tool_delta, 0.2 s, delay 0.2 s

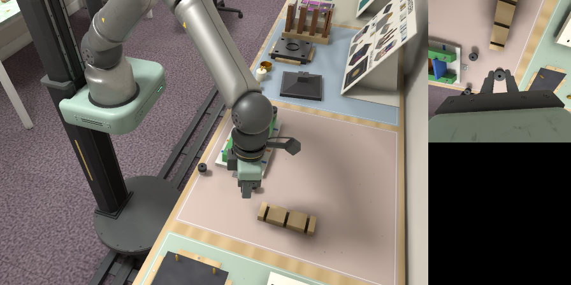R 63 641 496, 0 100 0, -2 0 -100, 24. Camera 754, -1 71 71, 100 2 0

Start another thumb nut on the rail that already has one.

R511454495500500434476
